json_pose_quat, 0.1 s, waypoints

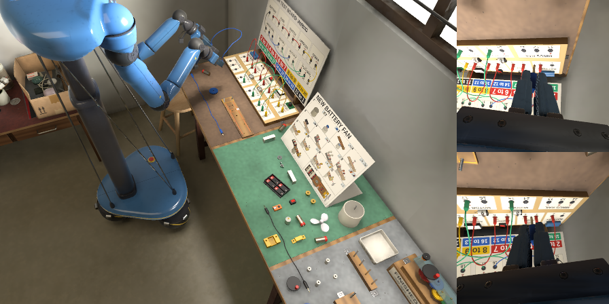R 559 69 182, 61 20 -77, -31 95 0, 10. L 559 237 181, 61 -20 -77, 31 95 0, 10. Base. Camera 37 -1303 1339, 23 56 -80, 93 -38 0
{"right": {"position": [0.559, 0.069, 0.182], "rotation": [0.338, -0.147, 0.928, 0.055], "gripper": 0.010}, "left": {"position": [0.559, 0.237, 0.181], "rotation": [0.336, 0.147, 0.929, -0.054], "gripper": 0.010}, "base": [0.000, 0.000, 0.000]}

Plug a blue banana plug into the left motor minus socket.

{"right": {"position": [0.579, 0.072, 0.164], "rotation": [0.335, -0.152, 0.928, 0.052], "gripper": 0.000}, "left": {"position": [0.579, 0.234, 0.163], "rotation": [0.334, 0.151, 0.929, -0.053], "gripper": 0.000}}
